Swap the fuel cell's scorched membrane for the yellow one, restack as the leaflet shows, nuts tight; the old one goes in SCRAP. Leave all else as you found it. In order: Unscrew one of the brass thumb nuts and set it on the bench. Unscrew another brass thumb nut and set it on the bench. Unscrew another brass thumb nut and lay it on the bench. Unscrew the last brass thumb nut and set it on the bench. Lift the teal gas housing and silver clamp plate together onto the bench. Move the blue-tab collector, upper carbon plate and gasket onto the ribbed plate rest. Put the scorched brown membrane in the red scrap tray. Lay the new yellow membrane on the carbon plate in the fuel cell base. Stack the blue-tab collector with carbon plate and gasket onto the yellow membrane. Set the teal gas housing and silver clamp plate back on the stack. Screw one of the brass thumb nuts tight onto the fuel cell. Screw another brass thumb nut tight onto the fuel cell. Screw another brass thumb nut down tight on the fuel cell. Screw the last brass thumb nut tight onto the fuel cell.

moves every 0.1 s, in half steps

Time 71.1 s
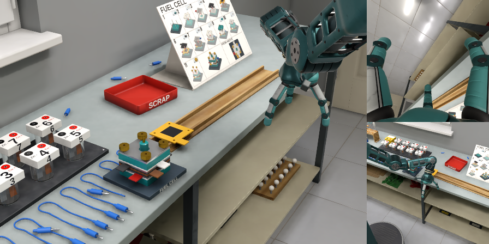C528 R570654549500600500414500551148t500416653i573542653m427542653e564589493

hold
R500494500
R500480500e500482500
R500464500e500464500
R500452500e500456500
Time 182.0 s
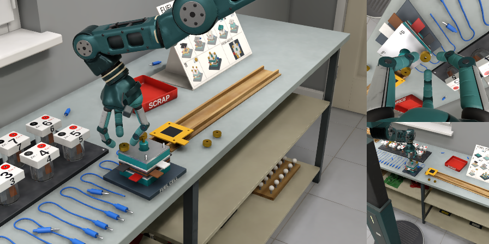C528 R461655520494600502404494527041t500471653i525514653m475514653e506572505

R507516497499500502500t500504500i497498500m503498500
R512530496t500509500i492495500m508496500
R508522498i494496500m506497500
R503506499502494501500t500513494i483490492m516491492
R500500500502476501500t500503500i498499500m502499500
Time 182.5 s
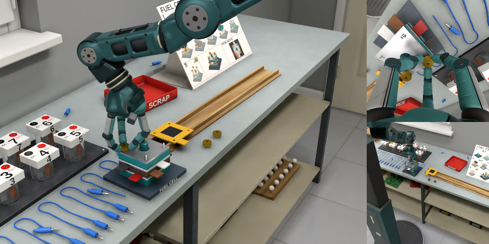C528 R463659519493600502403493523021t500482651i516509651m483510651e507574505

R501500498501456498500t500502500i496498499m503498499
R500500500501436498500t500519490i475485483m525485484
R500500500503422499500t500535475i458476460m543475460
R500500500504428498500t500541466i454473446m547473446
R500498500502444497500i455474448
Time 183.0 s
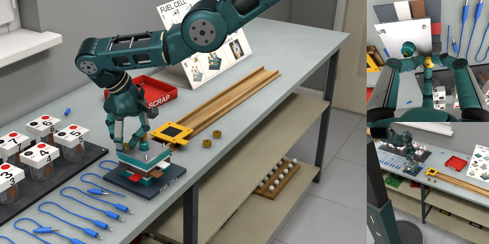C528 R463659519495600500407495463017t500485650i514508651m484509651e510579499

R501498498501470498500t500539468
R501498498502490501500
hold
R501496498500500500500
hold
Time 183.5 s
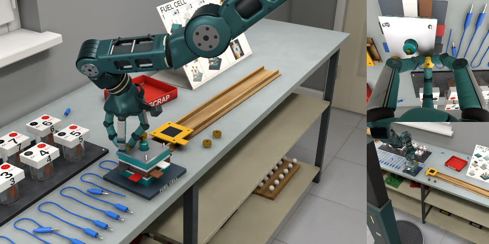C528 R463659519495600500411495455017t500485650i514508651m484509651e512581498

R501498498500496500500
R501496498500472500500
R500496500501444498500
R500496500499416497500
R500498500499396497500
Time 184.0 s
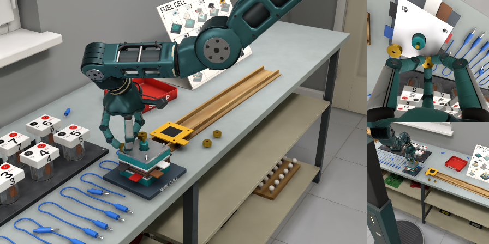C528 R463659520497600498435496424017t500485650i514508651m485509651e516586495

R500498500501388498500
R499496497501386498500
R499498497503386499500
R499498497502386501500
R502496497499388502500
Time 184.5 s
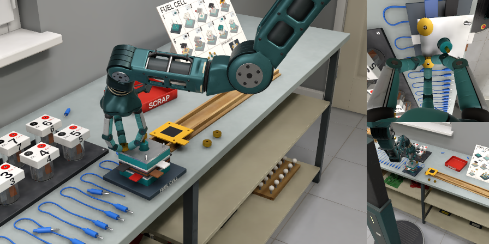C528 R462659520502600498544497410017t500484650i514508651m485509650e532598492

R502498497499390502500
R501498498501406503500
R501496498501428503500
R501496498499458502500
hold
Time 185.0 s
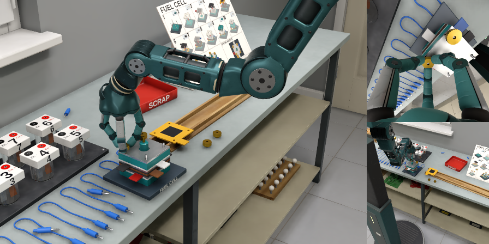C528 R462659520503600499590497456017t500484650i514508651m485509650e540602494

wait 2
Rt500522487i471484479m529484479
Rt500501500i499500500m501500500
R502498497t500499500i501500500m499500500
R502496497t500499500
R502490497500506500500t500499499i500500499m499500499
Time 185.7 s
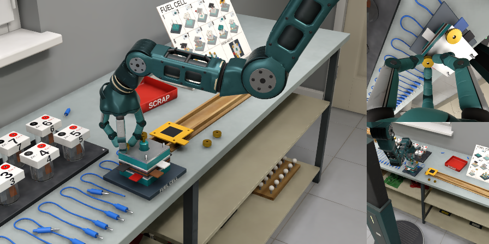C528 R462659519502600499589497455022t500481652i517510652m483510651e540602494

R503482499500514500500t500499499i501501500m498501500
R503480499500534500500t500493500i507504500m494504501
R501486498500558500500t500492501m493504501
R500492500500582500500t500493501i506504501
R500498500501602498500m497502501
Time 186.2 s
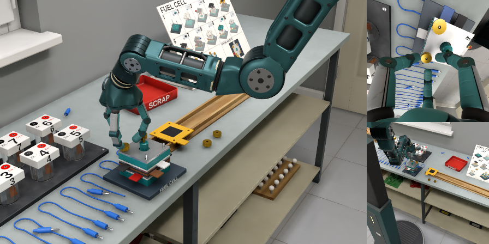C528 R463655519502600498569497428035t500474652i522513651m478513652e537601492

R497500501501610498500t500498501i502501501
R496500500500610500500
R497500501500608500500
R497498501502608501500
R497498501501610503500
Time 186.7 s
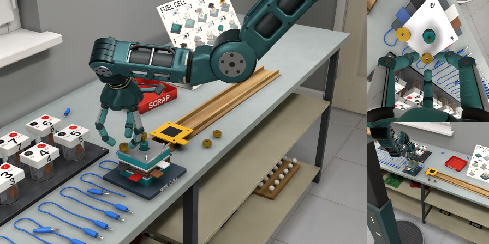C528 R462655519499600498464497407041t500471653i524514652m475514653e522591493

R496500502499610502500
R496500502499610502500
R496498502498610503500
R496498502498608503500
R499498502498608503500
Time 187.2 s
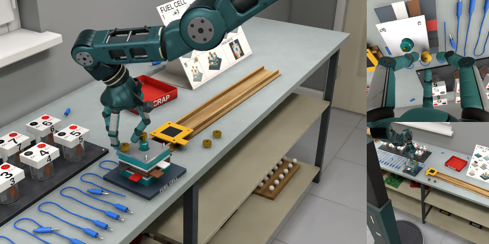C528 R461655519494600500404495474041t500471653i525514652m475514653e508576501

R499500502497610501500
R502500501496610500500
R502498501497610501500
R503502499496610500500
R503500499496608500500
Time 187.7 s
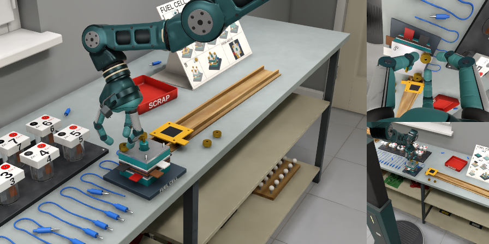C528 R461655519496600503429494570041t500471653i525514652m475514653e512578508

R504500500496608500500
R506500499498610499500
R506500499498608499500
R504500498498610499500
R504502498498610499500
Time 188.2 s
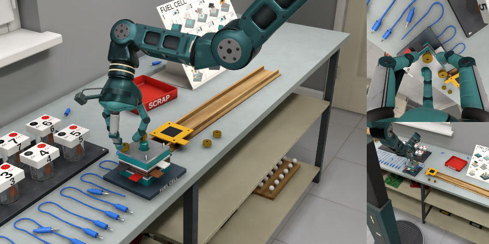C528 R462655519500600503524497597041t500471653i525514652m475514653e528592506

R503502499500610500500
R501500498500610500500
R501500498500610500500
R500500500500606500500
R498500499502590501500
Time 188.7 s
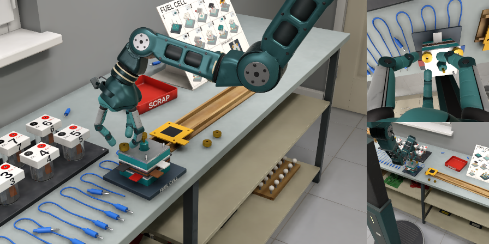C528 R463655519503600500598497519041t500471653i525514652m475514653e539601498

R498500499502570501500
R498500499499540502500
hold
hold
hold
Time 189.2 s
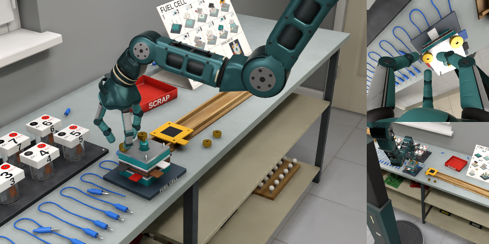C528 R462655519502600499599498485041t500471653i525514652m475514653e541602496

hold
hold
R504502498
hold
hold
hold
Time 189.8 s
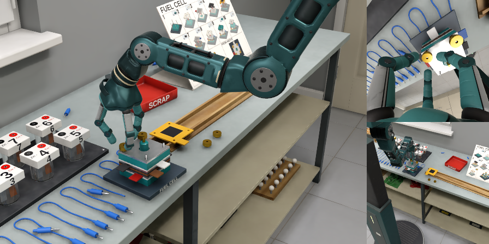C528 R463655519502600499599498486041t500471653i525514652m475514653e541602495

R499514502t500506500i495497500m505497500
R498528503t500512500i490494500m510494500
R498520503t500507500i494497500m506497500
R499506502500496500500t500513494i484491492m516491492
R500502500501472498500t500527483i468481475m532481475
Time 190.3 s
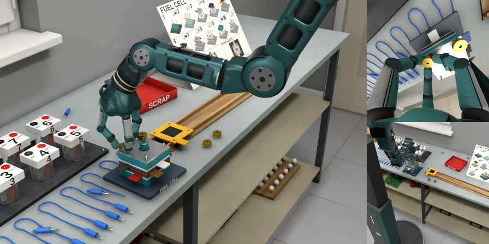C528 R462659519502600499599498487022t500481652i517510652m484509652e541602496

R501500498501444498500t500537472i457475457m542476457
R503498499500418500500m541476459
R502498501499400502500t500539470i456474452m543475453
R502496501499390502500t500539469i455474450m544475451
R502496501500388500500
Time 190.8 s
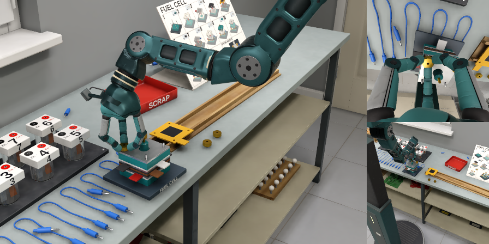C528 R462660519502600502579497561017t500483650i515509650m486508650e536598502

R502496501500388500500
R500496500500388500500
R500496500500390500500
R502498501501388503500
R502496501501388506500
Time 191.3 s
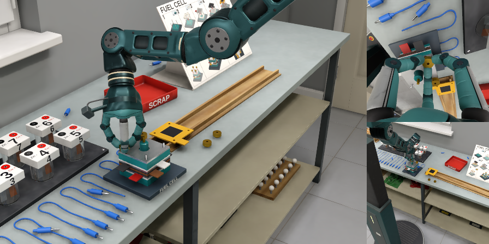C528 R463659519497600504476496597017t500484650i515509650m486508650e520586508

R500496500502390504500
R500496500503390502500
R500496500504388500500
R501496498506390499500
R501498498506390499500
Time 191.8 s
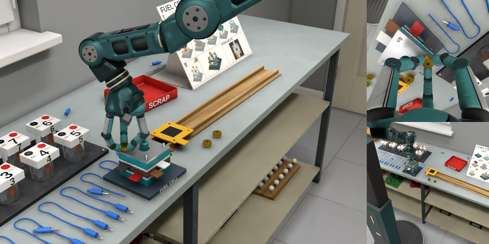C528 R463659519493600502404493527017t500484650i515509650m486508650e508574506

R500498500504390498500
R501498498504390498500
R501498498504390498500
R501498498502390497500
R501498498502390497500
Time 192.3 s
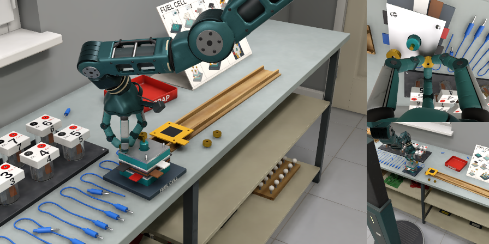C528 R462659519497600498428496430017t500484650i515509650m486508650e513583497

R501498498501388498500
R501498498501388498500
R501498498500388500500
R501498498499388502500
R504498498499390502500
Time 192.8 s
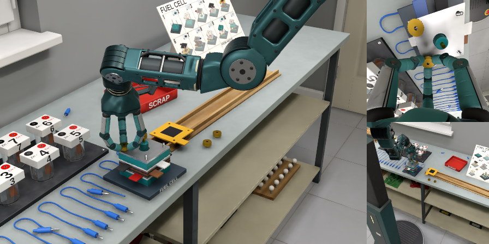C528 R462659519502600497515497401017t500484650i515508650m486508650e529596492

R504498498501388503500
R504498498501392503500
R503498499498408503500
R503498499498430503500
R503498499498460503500
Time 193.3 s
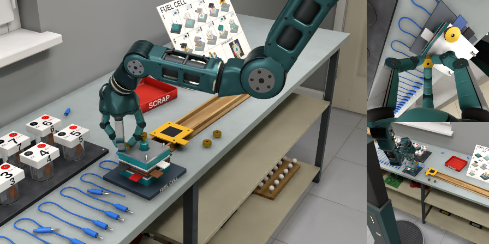C528 R462659519503600500588497453017t500484650i515508650m486508650e540601494

hold
R503498499499498502500
hold
Rt500530480i462478465m538479466
Rt500511494i484491491m515491491
Rt500499500i500500501m500500501
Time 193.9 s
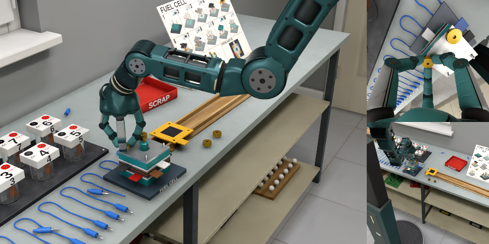C528 R462659519503600500590497456019t500482650i515509651m485509651e540602494

Rt500499500i501500500m499500500
R500498500t500499500i501501500m499500500
R500490500499506502500t500499499i501501499m499500499
R500480500499516502500t500495500i506503500m495503500
R501480498500536500500t500492501i507504501m492504501
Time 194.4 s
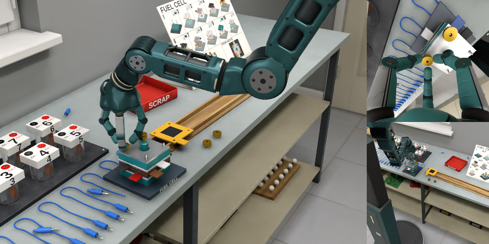C528 R463657520502600499587498451025t500479650i518510651m482510651e540602494

R501486498500558500500t500494502m493504501
R500492500500582500500t500496501i504502501
R498498499498600499500
R498500499500608500500
R497500501500610500500
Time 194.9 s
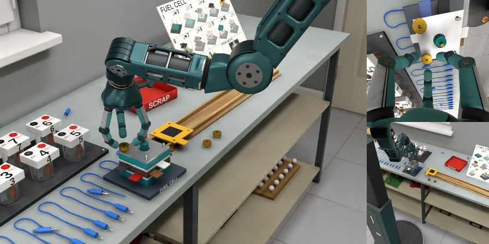C528 R463655519501600497525497403040t500472652i524514652m476514652e532598492

R497498501500608500500
R497498501500610500500
R496500500500610500500
R494500501501610503500
R496498502501610503500
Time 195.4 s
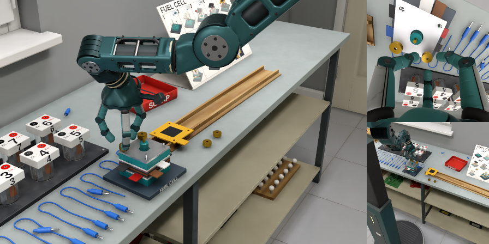C528 R462655519496600499422496437040t500472652i524514652m475514652e515585496

R496498502498608503500
R496500502498608503500
R499500502496610502500
R501498503496610502500
R501500503497608501500
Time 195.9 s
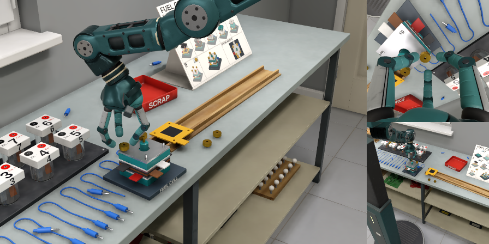C528 R461655520494600502407493535040t500472652i524514652m475514652e507573505

R502500501496610500500
R503500499496610500500
R504500498496608500500
R506500499496608500500
R506500499497610498500
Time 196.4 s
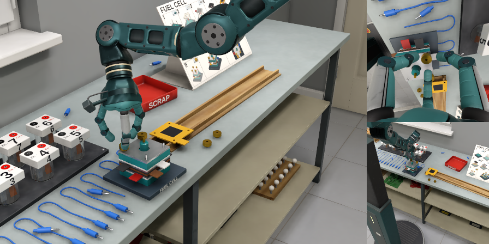C528 R462655520498600503483496599040t500472652i524514652m475514652e518584509

R506500499498608499500
R504502498498610499500
R503502499498610499500
R503500499500610500500
R503500499500608500500
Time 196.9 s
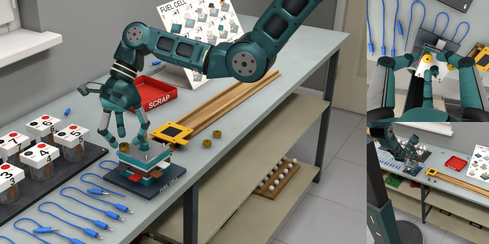C528 R462655519502600502570497572040t500472652i524514652m475514652e534597503

R501500498500610500500
R498500499500606500500
R498500499502590501500
R499500497502570501500
R499500497500540500500
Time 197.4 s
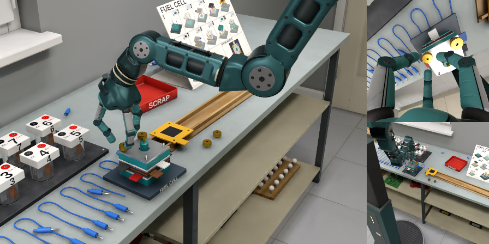C528 R462655519502600500599498487040t500472652i524514652m475514652e541602496

hold
hold
R502502501500500500500
hold
R500502500t500501500i498499500m501499500
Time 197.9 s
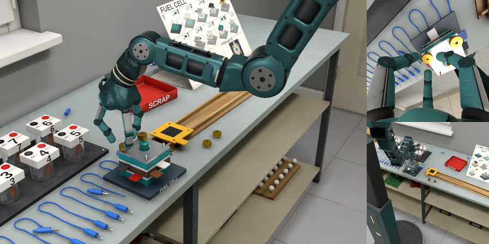C528 R462655519503600500599497485040t500472652i524514652m475514652e541602496

R500516500t500507500i493496500m506496500
R500528500t500511500i490494500m509495500
R500520500t500511500m509495500
R500506500500494500500t500510496i486492493m514492494
R501502498500472500500t500524485i468482475m531482477
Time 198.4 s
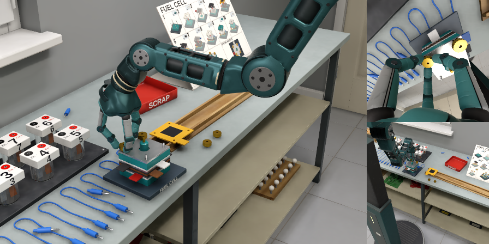C528 R462659519503600500599497487021t500481652i516509653m484509652e541602496

R503502499500444500500t500535473i457475456m541476458
R500500500498418499500t500530480i463478467m535480469
R502498501498398499500t500532477i460477462m538478464
R503498499500388500500t500535474i457475455m541476458
R502498501500388500500t500538469i455474448m543475451
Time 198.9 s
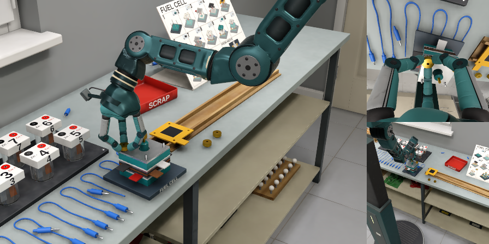C528 R462660519502600503572496569017t500483650i515509651m486508650e535598502

R502498501498390499500
R502498501499390502500
R502498501501390503500
R502498501501388503500
R502496501501388503500
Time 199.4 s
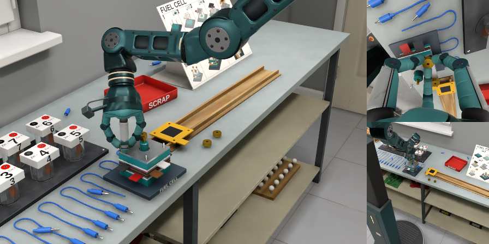C528 R462660519497600503476496597017t500484650i515509651m486508650e520586508

R500498500503390502500
R500498500503390502500
R500496500504388500500
R500498500504388500500
R500498500506390499500
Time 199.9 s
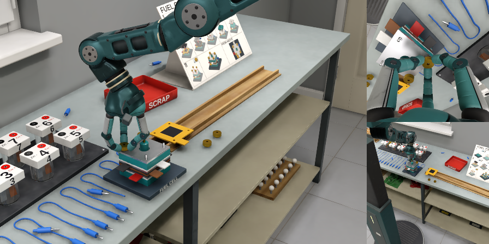C528 R463660519493600502407493537017t500484649i515509651m486508650e507573506

R500496500506390499500
R500498500504390498500
R498498499502390497500
R498498499502388497500
R501498498502388497500
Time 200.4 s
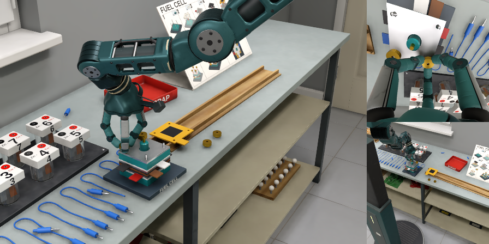C528 R462659520496600498422495438017t500484649i515509651m486508650e513583497

R501498498504390498500
R501498498501390498500
R501498498500388500500
R501498498499388502500
R501498498499388502500
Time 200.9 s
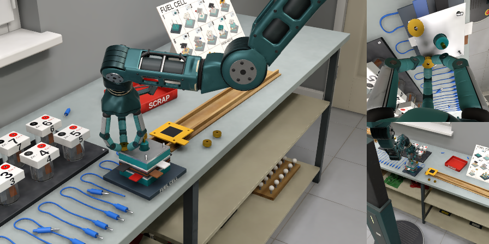C528 R462659519502600497525496403017t500484650i515508651m486508650e529596492

R501498498501388503500
R503498499501392503500
R503498499499408502500
R503498499498430503500
R503498499498460503500
